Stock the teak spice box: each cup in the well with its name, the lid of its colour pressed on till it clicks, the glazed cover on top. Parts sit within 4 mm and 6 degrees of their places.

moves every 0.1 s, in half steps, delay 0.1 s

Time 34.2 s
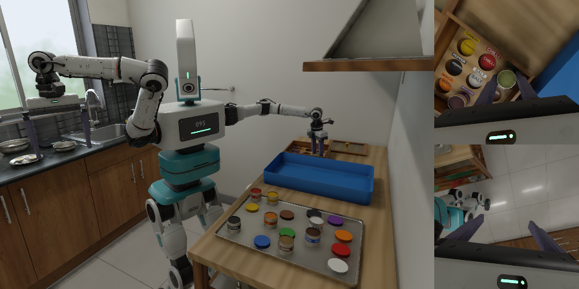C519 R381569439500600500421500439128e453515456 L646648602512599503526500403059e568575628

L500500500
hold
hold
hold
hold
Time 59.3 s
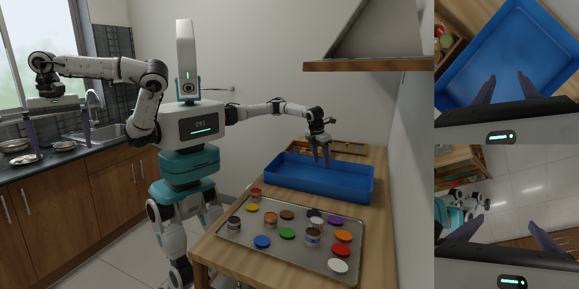C519 R381569439500600500421500439128e453515456 L626632540524597509535500406062e584571607

L461502403498504504500e526482428
L461502403498502504500e523484422
L460502400496502503500
L460502400
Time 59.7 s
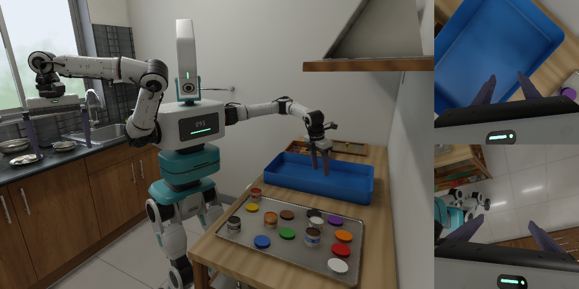C519 R381569439500600500421500439128e453515456 L616633516522597508532500405062e591566585

L461502403499504502500
L461504403498504504500
L459506402
L461506403497504501500
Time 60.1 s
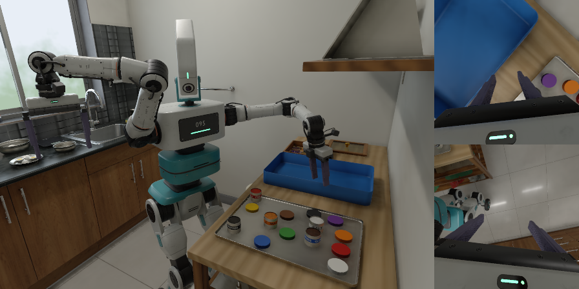C519 R381569439500600500421500439128e453515456 L609633497520598507531500405062e592565570

L461506403499504502500
L461506403499502502500
L459508402496502503500
L461508403496504503500
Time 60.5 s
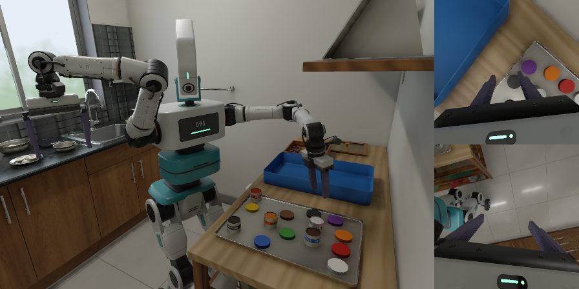C519 R381569439500600500421500439128e453515456 L600635475519598507529501404062e589565548

L461506403
L463506404497504501500
L466506414
L473504433
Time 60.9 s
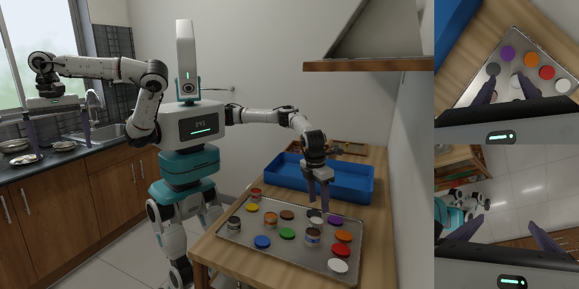C519 R381569439500600500421500439128e453515456 L590636451517598505527500404062e576567523

L485502463
hold
L503500499
hold
